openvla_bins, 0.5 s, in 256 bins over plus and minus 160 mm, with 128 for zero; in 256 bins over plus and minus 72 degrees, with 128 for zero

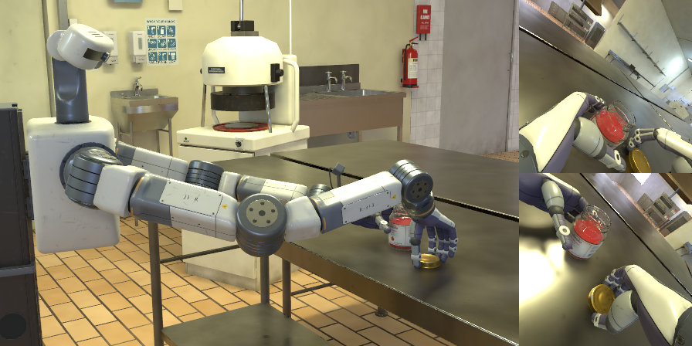R 367 189 1447, 1 98 20, 69 -16 71, 53, tips 17 14 124, 21 82 125, 4 82 125, -12 76 122, -27 82 110. L 347 126 1573, 56 40 -73, -82 13 -56, 96, tips 15 12 123, 22 -106 124, 4 -106 125, -12 -107 122, -28 -102 104. Base. Camera 497, -2 -98 -20

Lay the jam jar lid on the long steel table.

127 121 126 128 128 128 208 127 87 134 129 158 130 127 151 130 128 141 128 128 139 126 105 111 157 128 128 128 255 128 128 128 128 128 128 128 128 128 128 128 128 128 128 128 128 128 128
